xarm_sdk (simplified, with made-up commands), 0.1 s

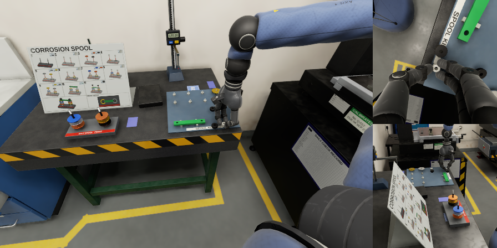R 560 -392 32, 0 0 -100, 100 2 0, 6, tips 0 -15 176, 15 14 178, -15 13 178. Base. Camera 131 -38 531, 67 -27 -69, -38 -93 0
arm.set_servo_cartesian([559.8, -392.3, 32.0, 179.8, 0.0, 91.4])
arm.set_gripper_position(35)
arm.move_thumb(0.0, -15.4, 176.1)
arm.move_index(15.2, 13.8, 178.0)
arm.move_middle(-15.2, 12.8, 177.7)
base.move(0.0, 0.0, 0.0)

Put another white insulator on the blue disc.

arm.set_servo_cartesian([560.0, -392.2, 36.7, 179.8, 0.0, 91.4])
arm.set_gripper_position(0)
arm.move_thumb(0.0, -6.4, 172.6)
arm.move_index(15.2, 5.8, 175.0)
arm.move_middle(-15.2, 6.9, 175.4)
